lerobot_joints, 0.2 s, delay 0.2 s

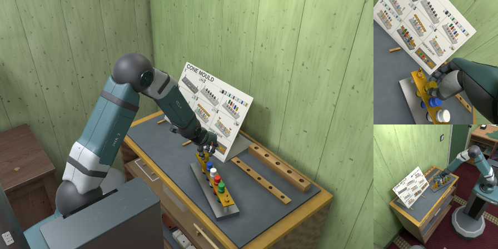R joints 78 34 117 -7 4, 192 -525 987, 4 1 -100, 16 -99 0, 16, tips 14 30 125, 25 61 126, 6 61 125. Torso joints 740. Base. Camera -603 150 1918, 64 -47 -60, -60 -80 -1
{"j1.pos": 77.7, "j2.pos": 33.8, "j3.pos": 116.7, "j4.pos": -7.3, "j5.pos": 3.5, "grip.pos": 16, "thumb_x.pos": 14.2, "thumb_y.pos": 30.5, "thumb_z.pos": 124.6, "index_x.pos": 24.6, "index_y.pos": 60.6, "index_z.pos": 126.2, "middle_x.pos": 5.8, "middle_y.pos": 61.4, "middle_z.pos": 125.1, "t1.pos": 740.5, "forward.pos": 0.0, "left.pos": 0.0, "turn_left.pos": 0.0}

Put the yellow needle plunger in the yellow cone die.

{"j1.pos": 77.7, "j2.pos": 35.1, "j3.pos": 116.5, "j4.pos": -8.6, "j5.pos": 3.5, "grip.pos": 1, "thumb_x.pos": 16.6, "thumb_y.pos": 49.5, "thumb_z.pos": 118.7, "index_x.pos": 22.1, "index_y.pos": 49.3, "index_z.pos": 122.3, "middle_x.pos": 5.7, "middle_y.pos": 54.9, "middle_z.pos": 122.2, "t1.pos": 740.5, "forward.pos": -0.1, "left.pos": 0.0, "turn_left.pos": 0.0}
